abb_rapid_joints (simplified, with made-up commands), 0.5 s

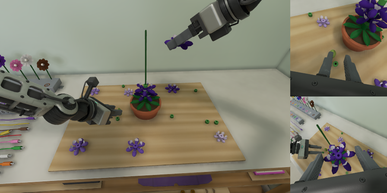R joints 121 66 -102 115 -79 53 10, 485 -184 319, 56 49 -67, 66 -75 0, 75. L joints 113 19 -147 109 -8 -19 -53, 495 25 68, 50 -56 -67, -75 -66 0, 27. Torso joints 341. Base. Head -11 42. Camera 122 -16 460, 73 -14 -67, -19 -98 0
T_ROB_R: MoveAbsJ [121.5,66.2,-101.9,115.1,-79.0,52.8,10.0], v10, fine, tool0;
T_ROB_R: g_MoveTo 74.7;
T_ROB_L: MoveAbsJ [113.0,19.1,-146.6,108.8,-8.1,-19.2,-52.6], v10, fine, tool0;
T_ROB_L: g_MoveTo 26.6;
Set_torso [340.6];
Set_base [0.0,0.0,0.0];
Set_head [-11.1,42.0];

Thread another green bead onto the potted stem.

T_ROB_R: MoveAbsJ [122.1,54.4,-97.7,106.1,-72.4,54.6,7.4], v150, fine, tool0;
T_ROB_R: g_MoveTo 73.2;
T_ROB_L: MoveAbsJ [112.8,19.1,-146.6,108.7,-8.1,-19.2,-52.7], v10, fine, tool0;
Set_base [0.0,0.1,0.0];
